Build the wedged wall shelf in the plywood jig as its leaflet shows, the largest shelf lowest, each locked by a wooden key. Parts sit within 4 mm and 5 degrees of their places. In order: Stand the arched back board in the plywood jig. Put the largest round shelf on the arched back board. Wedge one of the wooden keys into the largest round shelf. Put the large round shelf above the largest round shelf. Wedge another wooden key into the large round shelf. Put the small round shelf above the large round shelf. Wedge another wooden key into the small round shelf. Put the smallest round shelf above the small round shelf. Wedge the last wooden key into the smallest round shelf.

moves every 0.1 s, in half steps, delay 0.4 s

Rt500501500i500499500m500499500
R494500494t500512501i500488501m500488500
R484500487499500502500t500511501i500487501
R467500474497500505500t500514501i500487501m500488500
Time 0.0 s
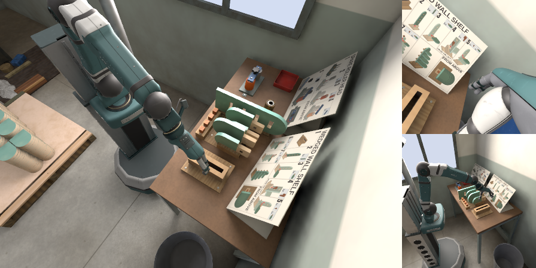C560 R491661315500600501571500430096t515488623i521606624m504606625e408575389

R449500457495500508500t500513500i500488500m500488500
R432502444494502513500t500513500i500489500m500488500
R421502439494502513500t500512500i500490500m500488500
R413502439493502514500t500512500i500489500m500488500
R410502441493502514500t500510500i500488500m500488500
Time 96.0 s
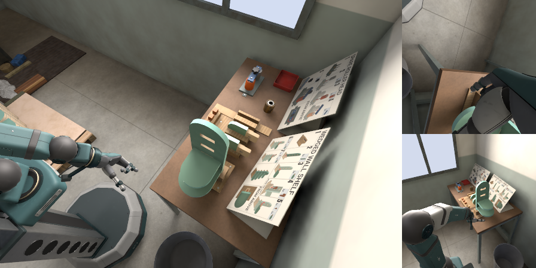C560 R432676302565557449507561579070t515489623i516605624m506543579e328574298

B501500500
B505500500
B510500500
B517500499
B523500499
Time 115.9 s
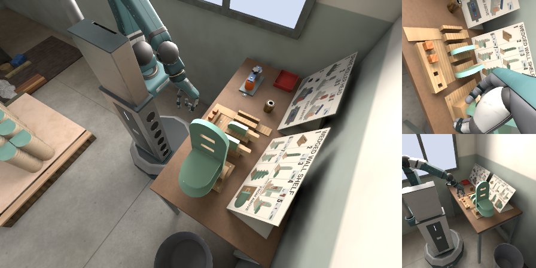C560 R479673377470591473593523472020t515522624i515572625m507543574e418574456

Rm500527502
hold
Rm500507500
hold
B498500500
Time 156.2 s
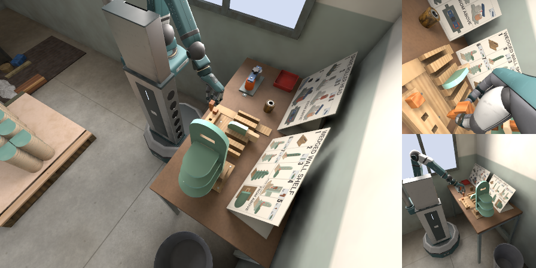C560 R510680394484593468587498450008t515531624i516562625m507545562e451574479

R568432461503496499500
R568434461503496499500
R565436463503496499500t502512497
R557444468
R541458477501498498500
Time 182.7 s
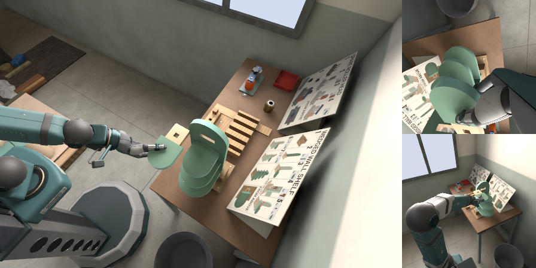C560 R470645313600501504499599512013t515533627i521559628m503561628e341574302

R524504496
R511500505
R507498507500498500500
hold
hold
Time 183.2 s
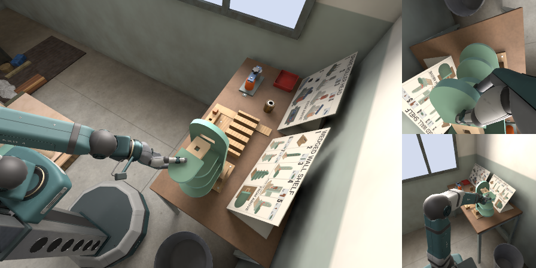C560 R483649306600500498501599512013t515533627i521559628m503561628e354576302

hold
hold
R503500502
R506500506
R506500509500498500500
R506500509
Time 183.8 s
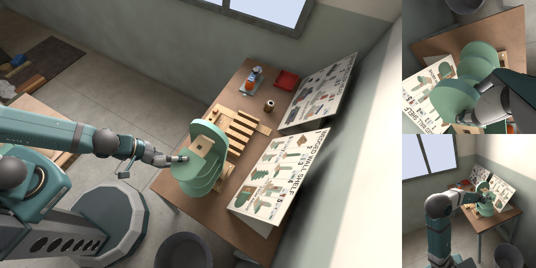C560 R484648307600500499500599512013t515533627i521559628m503561628e355577302

R506500509
R506500506500498500500
hold
hold
R500498500
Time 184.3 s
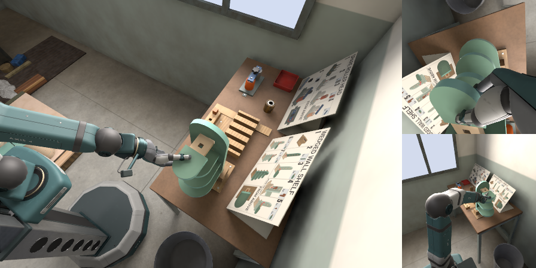C560 R485649309600500500500599512013t515533627i521559628m503561628e356577303

hold
R502498501
R505496503
R512494508
R516496515499498502500
R520498525499496502500
R521498533500494500500
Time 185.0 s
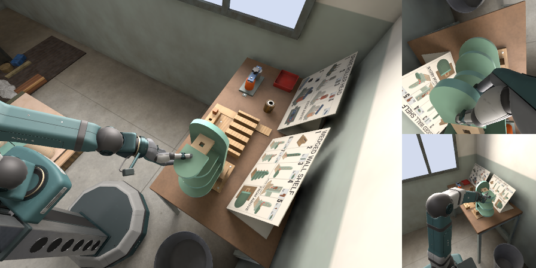C560 R486648310600500501500599512013t515533627i521559628m503561628e357577303

R521500537501494498500
R520498535501494498500
R517498528500496500500
R515498524500496500500
R511500519
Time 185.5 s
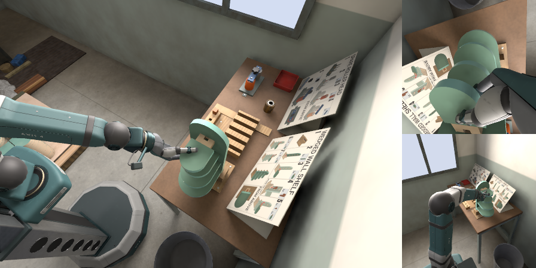C560 R491648316600501504499599511013t515533627i521559628m504561628e360578304

R507500512500498500500
hold
hold
Rt498506498i499489497m501489496
R501502503t499502499i500496499m500496499
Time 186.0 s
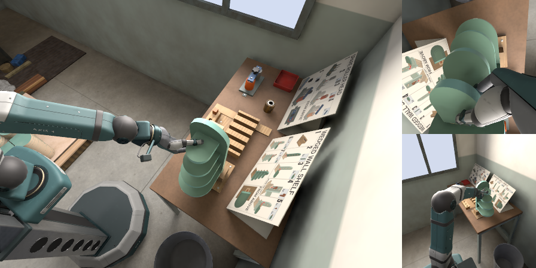C560 R495648322600501507499599511013t515533627i521559628m504561628e364580306

R501504503t500499500i500501500m500501500
Rt501499500i500505500m500505500
R496504502t501497500i500507500m500507500
R492504505t501489498i499515498m500514498
R477502514500496500500i499514498m500511498
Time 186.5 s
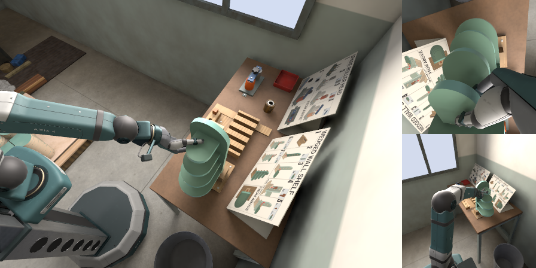C560 R495648322600501507499599511015t514529627i522559627m504561628e365580306

R460500524500494500500t500493498i500508498m500506498
R441500536500492500500t500498499i500501499m500500499
R428500541502490501500t500501499
R421502537505494503500
R423506526510500507500
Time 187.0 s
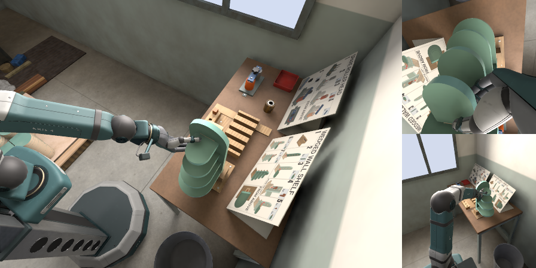C560 R491649325600500510498599511039t515520625i521574626m504574626e361579306

R434514507516510513500
R447518487521518516500
R453518477524524518500m500499499
R454518472524526518500
R456518472524528518500
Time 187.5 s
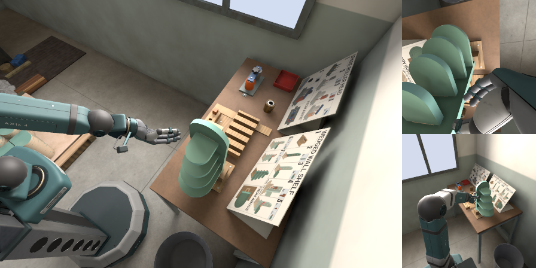C560 R473650332599503513495599516037t515521624i521573625m504573626e350576305

R458518470524528518500
R458518470522528517500
R456518472522528517500
R458518473521530516500
R461518472522530514500
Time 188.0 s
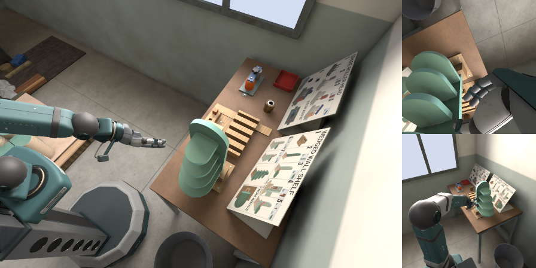C560 R460656324598519490486590541036t515521624i521573625m504572625e339574302

R459516471522532514500
R459516471521532516500
R462516470519532515500
R464518472517532514500
R462518470517532514500
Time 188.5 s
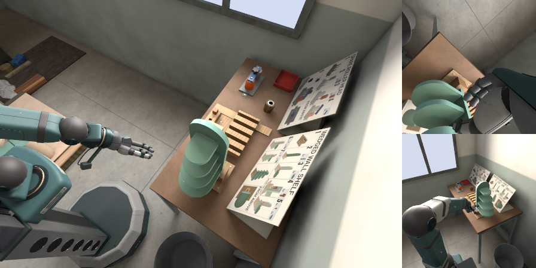C560 R448661316589536470489578562036t515521624i521573625m504572625e332574300

R463516473517532514500
R469512478514528512500
R476510482511522509500
R486508488507512504500
hold
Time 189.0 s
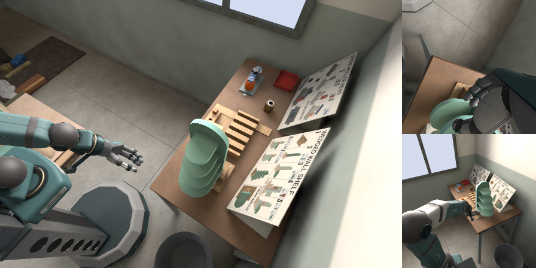C560 R438666309574551456499567575036t515521624i521573625m504572625e327574300

R501500498
hold
hold
R500500500500500500500t500497501i500504501m500496498
Rt499487502i498515502m501484488
Rt500475501i496526500m502472468
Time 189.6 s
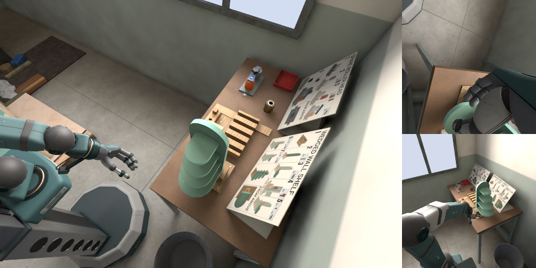C560 R434668306565557450506561579036t515521624i521573625m504572625e325574300

Rt500472498i495527497m502477458
Rt500479497i496518497m502488464
Ri498509498m501498480
hold
Rm500500497
Rt501499500
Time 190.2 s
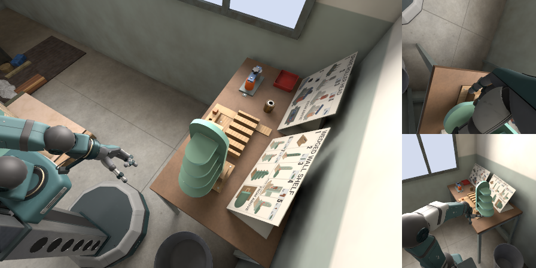C560 R434668306565557450506561579066t515493624i516603624m506544582e325574300

B503500500
B507500500
R502500501 B513500500
B519500499
B525500499
B529500499
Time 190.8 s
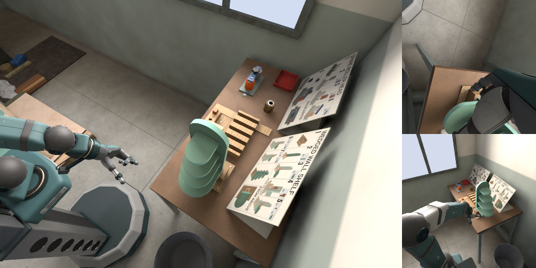C560 R434668306565557451506561579072t515487623i516604624m506544574e325574301

B534500499
B540500499
B545500499
B549500498
B553500498
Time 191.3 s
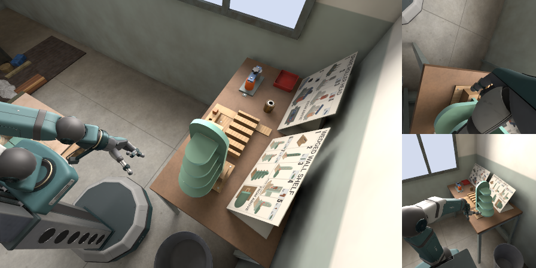C560 R440668316565557450506561579072t516488623i516604624m506544574e332574312

B557500498
B561500498
B564500498
B567500498
B570500498
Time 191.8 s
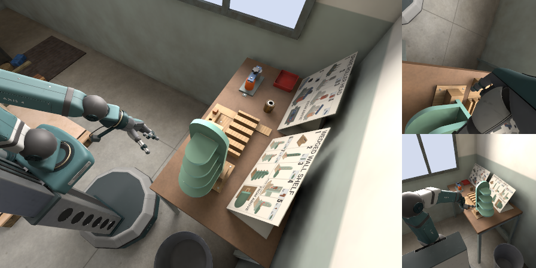C560 R452668334565557450506561579072t516488623i516604624m506544574e343574329

B572500498
B574500497
B576500497
B577500497
B578500498
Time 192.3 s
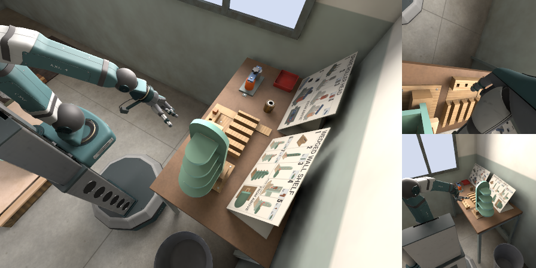C560 R472668366565557450507561579072t516488623i516604624m506544574e365574364

B578500498
B577500498
B577500497
B576499497
B575499497
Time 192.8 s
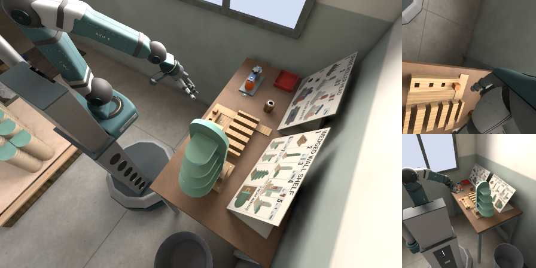C560 R491668395564557449507561579072t516488623i516604624m506544574e382574391

B572500499
B570500500
B568500499
B566500498
B562500498
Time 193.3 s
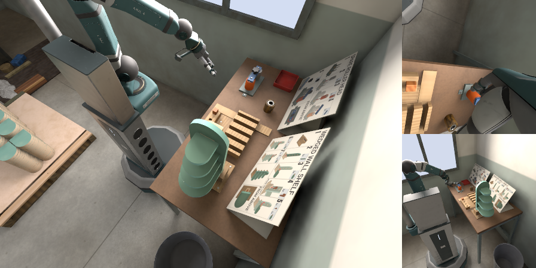C560 R516668431564557448508561578072t516488623i516604624m506544574e408574431

B558500498
B554500498
B551500499
B546500499
B541500499
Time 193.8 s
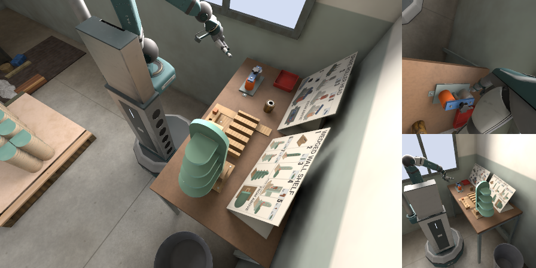C560 R533668456563557448509561578072t516488623i516604624m506544574e423574454

B536500499
B531500499
B526500499
B521500499
B515500499
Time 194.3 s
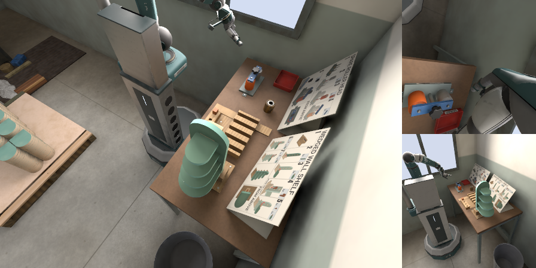C560 R547668477563557448509562578072t516488623i516604624m506544574e438574476

B509500500
hold
hold
hold
R495504490504508501500t500513501i500487501
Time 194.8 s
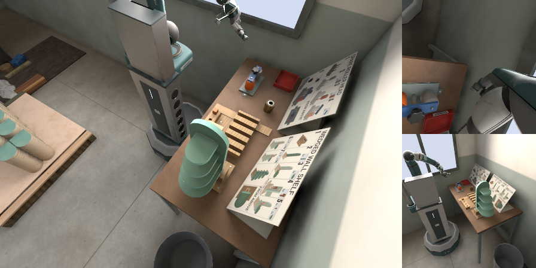C560 R554668488563557448509562578072t516488623i516604624m506544574e445574487

R491508477506518502500
R484510463511526502500t500511501i500488501
R482512455512532503500t500511500i500489500
R480514451512536503500t499513500i499488500
R481514449513536502500i500490500
